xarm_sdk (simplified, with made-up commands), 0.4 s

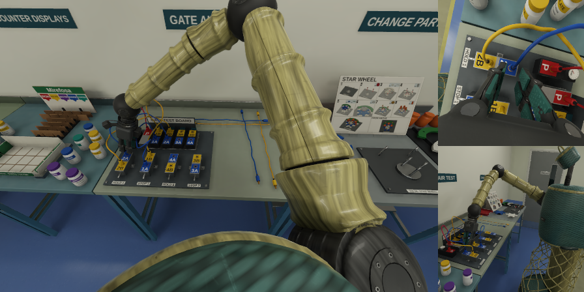R 789 40 104, 21 29 -93, 82 -57 1, 28. Base. Head -30 46. Camera 120 -41 670, 60 -35 -72, -50 -87 0
arm.set_servo_cartesian([789.0, 40.4, 104.3, 179.6, -20.8, 55.1])
arm.set_gripper_position(211)
base.move(0.0, 0.0, 0.0)
head.move(-30.1, 46.3)

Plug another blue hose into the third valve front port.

arm.set_servo_cartesian([783.4, 39.2, 200.8, 179.8, -11.4, 47.0])
head.move(-29.9, 46.2)
